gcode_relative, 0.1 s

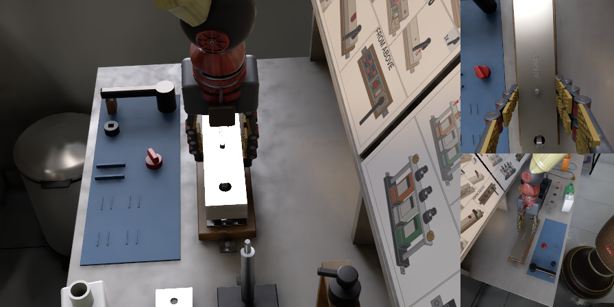R 590 -212 61, 13 19 -97, 82 -57 0, 55. Camera 219 -725 707, 42 56 -72, 79 -62 -2

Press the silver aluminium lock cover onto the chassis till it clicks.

G91 G1 X-0.4 Y-0.5 Z-3.8 A0.0 B0.0 C0.0 S45.7
